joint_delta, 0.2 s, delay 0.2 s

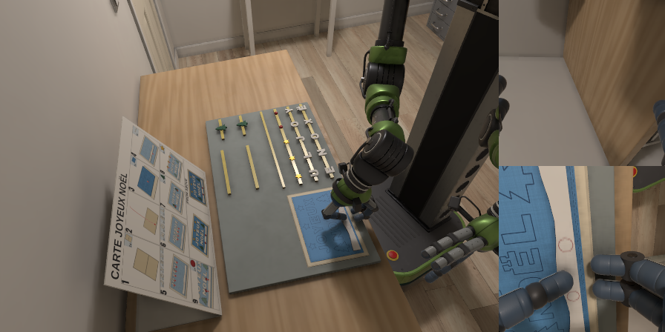R joints -47 26 82 -31 -92 -119, 491 154 20, -9 3 -99, -94 32 10, 14, tips 0 -16 128, 12 16 131, -12 16 130. L joints 35 -10 134 18 -99 -31, 492 371 144, 94 -5 -34, -34 2 -94, 126, tips 0 75 145, 12 -74 147, -12 -74 147. Torso joints 611. Base. Camera 868 469 776, -25 -61 -76, -88 47 -9

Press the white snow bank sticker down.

R520466594502455456511t500494502i500504500m500504500 L499500502499499501500t500500500 B500500500
